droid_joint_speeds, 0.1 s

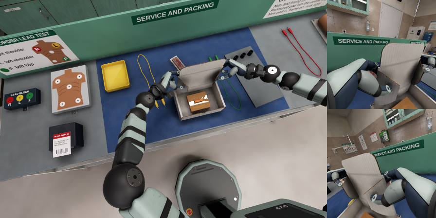R joints 98 33 53 76 -20 -17 -6, 638 -35 170, -11 93 -36, 99 14 7, 27, tips 11 16 104, 19 56 105, 5 56 105, -8 34 56. L joints 114 34 28 77 -29 -19 -1, 637 121 172, -7 -84 -54, -99 13 -7, 26, tips 10 -17 104, 20 -57 106, 6 -55 105, -8 -34 56. Torso joints 743. Base. Camera 350 261 779, 29 -5 -95, -24 -97 -2

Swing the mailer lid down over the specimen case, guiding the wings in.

[0.00, 0.00, 0.00, 0.01, 0.00, 0.00, 0.00, 0.77, 0.001, 0.056, -0.005, 0.000, -0.013, -0.006, 0.000, 0.000, 0.000, 0.000, 0.000, -0.012, 0.02, 0.00, 0.00, 0.03, 0.01, 0.02, 0.00, 0.73, 0.004, -0.063, -0.005, 0.000, 0.032, -0.009, 0.000, 0.000, 0.000, 0.000, 0.000, 0.000, 0.000, 0.000, 0.000, 0.00]
